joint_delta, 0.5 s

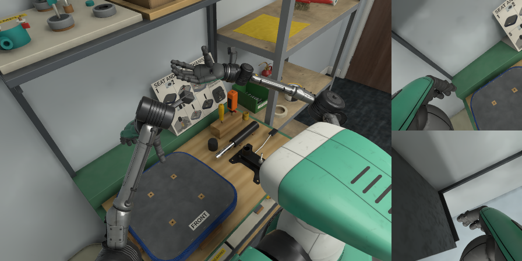R joints 96 58 -68 98 1 18 -108, 563 -113 638, 5 63 78, 72 51 -46, 96, tips 15 -12 123, 21 106 124, 4 106 125, -13 107 122, -28 104 102. L joints 112 41 -54 101 78 -115 52, 448 161 515, 0 1 -100, -100 0 0, 96, tips 15 12 123, 21 -106 124, 4 -106 125, -13 -107 122, -28 -104 102. Torso joints 271. Base. Camera -8 368 1027, 55 -46 -69, -69 -72 -8

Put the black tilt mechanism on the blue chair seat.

R355516555557890213820500t500500500m500500500 B500500500
